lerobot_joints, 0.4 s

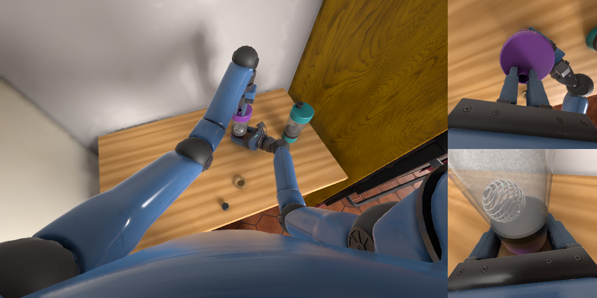R joints 9 9 70 72 -55 91, 614 -129 20, 64 68 -36, 73 -68 0, 74. L joints -33 51 61 0 -112 -167, 594 -117 214, 0 0 -100, -33 -94 0, 19. Torso joints 737. Base. Camera 95 -6 796, 49 -5 -87, -9 -100 0
{"right_j1.pos": 9.5, "right_j2.pos": 9.0, "right_j3.pos": 69.8, "right_j4.pos": 71.9, "right_j5.pos": -54.9, "right_j6.pos": 91.1, "right_grip.pos": 79, "left_j1.pos": -32.9, "left_j2.pos": 50.9, "left_j3.pos": 61.4, "left_j4.pos": -0.1, "left_j5.pos": -112.4, "left_j6.pos": -166.5, "left_grip.pos": 20, "t1.pos": 736.8, "forward.pos": 0.0, "left.pos": 0.0, "turn_left.pos": 0.0}

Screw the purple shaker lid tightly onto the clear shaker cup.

{"right_j1.pos": 9.3, "right_j2.pos": 9.2, "right_j3.pos": 69.5, "right_j4.pos": 71.8, "right_j5.pos": -54.8, "right_j6.pos": 91.0, "right_grip.pos": 69, "left_j1.pos": -32.9, "left_j2.pos": 50.8, "left_j3.pos": 61.5, "left_j4.pos": 0.0, "left_j5.pos": -112.3, "left_j6.pos": -167.7, "left_grip.pos": 35, "t1.pos": 736.5, "forward.pos": 0.0, "left.pos": 0.0, "turn_left.pos": 0.0}
